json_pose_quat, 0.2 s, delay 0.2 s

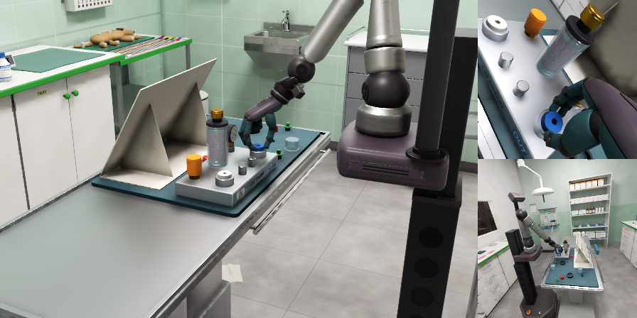R 384 51 88, 0 2 -100, 89 46 1, 28, tips 15 25 124, 24 67 126, 6 68 125, -10 42 56, -22 41 51. Base. Camera -77 1448 635, 32 -87 -37, -94 -35 0
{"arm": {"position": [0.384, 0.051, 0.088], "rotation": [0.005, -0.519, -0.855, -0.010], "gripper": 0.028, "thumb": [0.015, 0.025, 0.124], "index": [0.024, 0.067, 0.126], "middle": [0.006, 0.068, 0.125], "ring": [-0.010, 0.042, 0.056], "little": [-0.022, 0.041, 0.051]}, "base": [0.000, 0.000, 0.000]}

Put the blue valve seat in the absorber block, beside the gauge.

{"arm": {"rotation": [0.005, -0.515, -0.857, -0.010], "gripper": 0.044, "thumb": [0.015, 0.017, 0.124], "index": [0.024, 0.077, 0.126], "middle": [0.006, 0.077, 0.125], "ring": [-0.010, 0.040, 0.059], "little": [-0.021, 0.039, 0.053]}}
